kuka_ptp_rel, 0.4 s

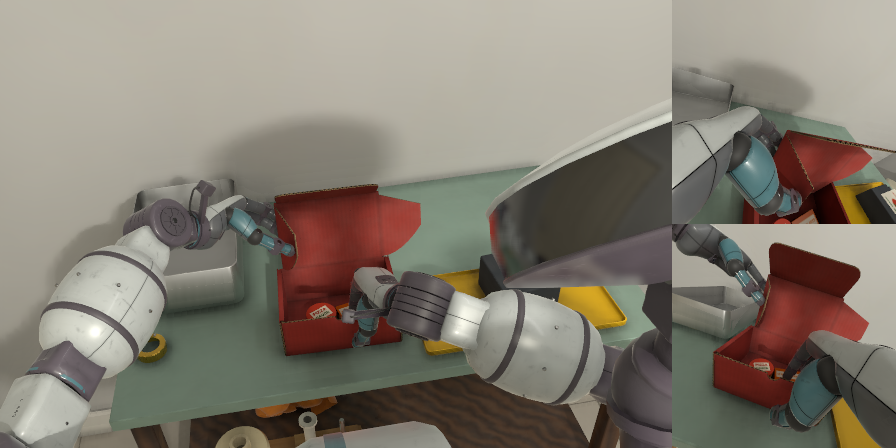R joints 66 20 -60 110 5 -79 74, 708 117 70, 21 28 -94, 98 -6 20, 27, tips 22 25 154, 22 92 155, 9 54 93. L joints 75 49 -46 83 96 -47 34, 854 227 176, -7 -82 -57, -99 -1 14, 64, tips 22 -12 153, 30 -97 154, 6 -97 154. Torso joints 445. Base. Camera -79 212 883, 80 -7 -60, -14 -99 -7

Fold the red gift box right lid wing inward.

R: PTP_REL {A1 0.16, A2 -0.04, A3 0.06, A4 0.10, A5 0.05, A6 -0.17, A7 -0.06}
R: GRIP(27.3)
L: PTP_REL {A1 -0.49, A2 2.06, A3 0.91, A4 -0.53, A5 3.09, A6 -0.89, A7 -2.94}
L: GRIP(59.4)
L: SET_thumb({thumb_x 0.3, thumb_y -1.2, thumb_z 0.0})
SET_torso({t1 -1.3})
